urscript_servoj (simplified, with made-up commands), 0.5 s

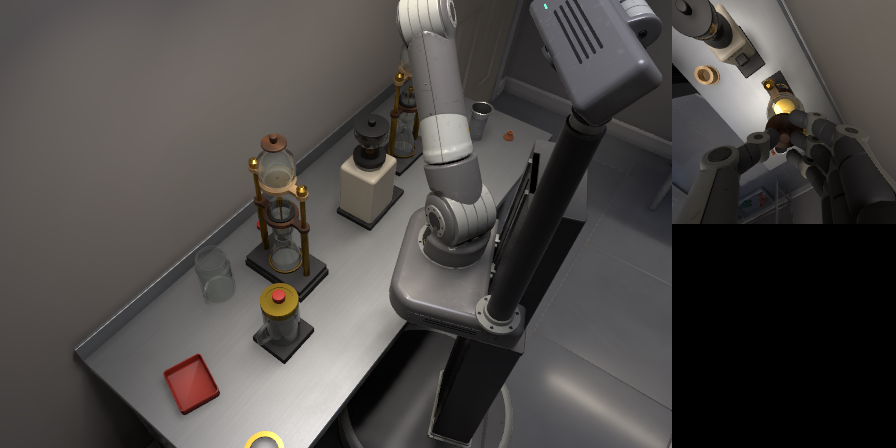R joints 46 36 -46 59 -9 110 -64, 275 -602 1298, 4 -5 -100, 56 -83 6, 13, tips 0 -18 176, 30 15 178, 0 18 179, -30 15 178. Torso joints 832. Base. Camera 93 788 2064, 18 -61 -77, -95 -30 1
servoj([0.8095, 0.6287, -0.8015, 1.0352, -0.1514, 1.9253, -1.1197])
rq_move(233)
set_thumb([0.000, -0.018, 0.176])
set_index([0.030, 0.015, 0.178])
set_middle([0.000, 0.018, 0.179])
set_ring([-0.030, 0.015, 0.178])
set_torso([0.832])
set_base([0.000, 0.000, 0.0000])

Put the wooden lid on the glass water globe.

servoj([0.8261, 0.6406, -0.7973, 1.0445, -0.1226, 1.8822, -1.1158])
rq_move(255)
set_thumb([0.000, -0.015, 0.175])
set_middle([0.000, 0.012, 0.177])
set_ring([-0.030, 0.015, 0.177])
